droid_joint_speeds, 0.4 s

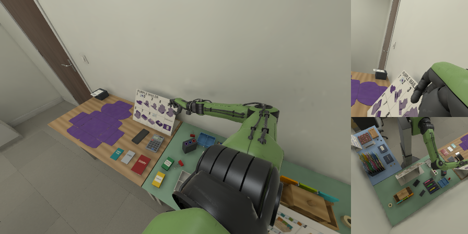R joints -22 73 89 4 96, 510 -486 302, 53 28 -80, 85 -27 46, 15, tips 17 26 106, 17 68 108, 6 43 74, -10 40 66. Torso joints 860. Base. Head -49 46. Camera 103 -61 837, 46 -52 -72, -75 -66 0

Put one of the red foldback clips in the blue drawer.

[-0.59, 0.74, -0.70, 1.02, -0.52, 0.84, 0.000, 0.000, 0.000, 0.000, 0.000, 0.000, 0.000, 0.000, 0.000, 0.000, 0.000, 0.000, -0.005, 0.000, 0.000, 0.000, 0.00, 0.00]
